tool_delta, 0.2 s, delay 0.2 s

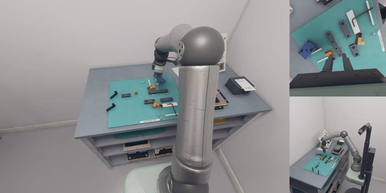R 88 515 597, 0 100 0, -24 0 -97, 27. Base. Head -9 49. Camera 660, 0 75 66, 100 0 0

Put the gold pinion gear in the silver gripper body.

R405524517500500451500 B500500500 E499500
